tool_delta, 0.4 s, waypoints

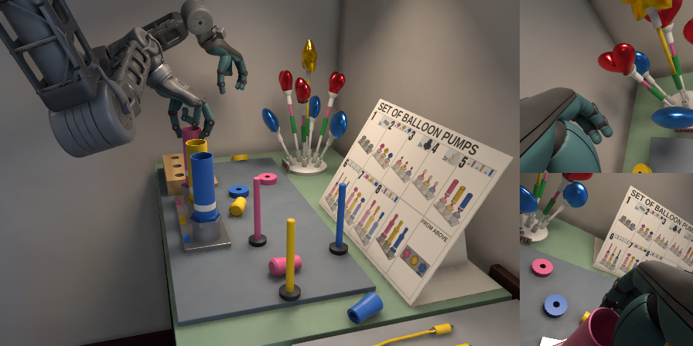R -164 322 1022, 0 100 3, 100 0 -6, 38, tips 17 19 124, 23 72 125, 6 71 125, -11 43 56. L -84 270 1288, 0 100 -1, -63 -1 -78, 56, tips 15 -11 125, 23 -82 126, 6 -83 125, -10 -40 66. Base. Camera 1285, 0 38 92, 100 1 0

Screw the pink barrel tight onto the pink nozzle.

R501500499500500470511t500493500i500507500m500507500r500500501 L500500500500500500501t500500500i500500500m500500500r500500500
